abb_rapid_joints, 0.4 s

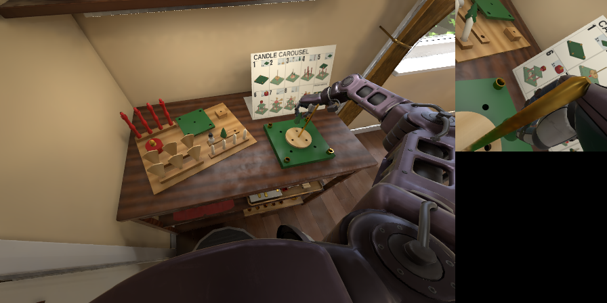R joints 74 65 -88 55 126 -53 -60, 539 -436 125, 0 3 -100, 83 56 2, 10, tips 13 28 105, 21 52 106, 4 50 105, -8 35 52, -18 33 47. Torso joints 656. Base. Camera 119 -19 603, 53 -12 -84, -22 -98 0
MoveAbsJ [74.0,64.9,-87.9,54.9,125.6,-52.9,-59.6], vmax, fine, tool0;
g_MoveTo 10.4;
Set_thumb [12.7,27.6,104.6];
Set_index [20.6,51.6,105.8];
Set_middle [4.4,49.6,104.8];
Set_ring [-8.0,34.6,51.9];
Set_little [-17.9,33.2,47.2];
Set_torso [655.6];
Set_base [0.0,0.0,0.0];

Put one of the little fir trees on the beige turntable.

MoveAbsJ [68.0,65.6,-84.2,52.2,131.1,-55.4,-73.5], vmax, fine, tool0;
g_MoveTo 0.0;
Set_thumb [14.1,31.6,103.7];
Set_index [20.0,47.6,104.5];
Set_ring [-8.1,34.3,52.2];
Set_little [-17.7,33.2,47.2];
